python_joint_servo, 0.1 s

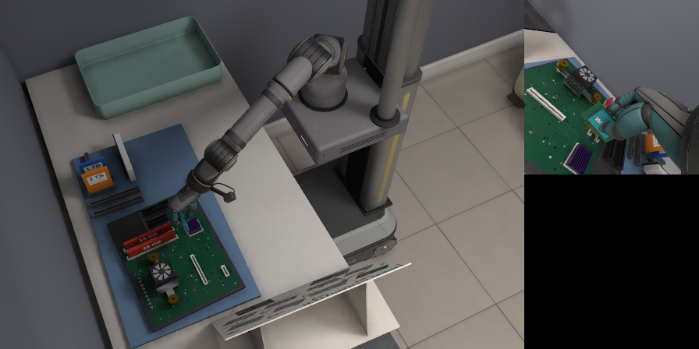R joints -52 45 -33 75 0 28 34, 603 273 131, 10 0 -100, 99 3 10, 5, tips 13 29 104, 19 48 105, 5 46 105. Torso joints 516. Base. Camera 723 1065 1398, -23 -54 -81, -91 42 -2
arm.servo_j([-0.912, 0.787, -0.569, 1.306, 0.004, 0.481, 0.586])
arm.gripper.move(0.005)
arm.move_thumb(0.013, 0.029, 0.104)
arm.move_index(0.019, 0.048, 0.105)
arm.move_middle(0.005, 0.046, 0.105)
torso.move(0.516)
base.move(0.000, 0.000, 0.000)

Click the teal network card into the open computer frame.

arm.servo_j([-1.017, 0.899, -0.577, 1.149, 0.029, 0.625, 0.693])
arm.gripper.move(0.000)
arm.move_thumb(0.014, 0.046, 0.098)
arm.move_index(0.018, 0.042, 0.103)
arm.move_middle(0.005, 0.037, 0.101)
